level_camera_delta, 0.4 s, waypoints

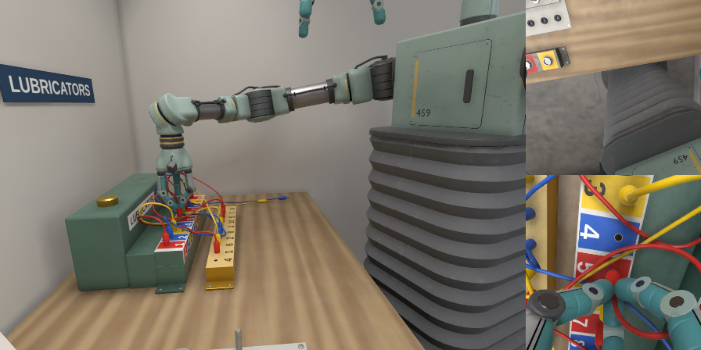R -233 253 764, 0 100 0, -96 0 29, 3, tips 0 -9 147, 8 5 147, -8 5 147. L 116 -134 556, 0 100 0, -40 0 91, 142, tips 0 82 147, 71 -41 147, -71 -41 147. Base. Camera 384, -1 23 97, 100 3 0

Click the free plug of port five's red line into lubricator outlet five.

R502516500501500500497t500506498i493496496m508495495 L500500500500500500500 B500500500
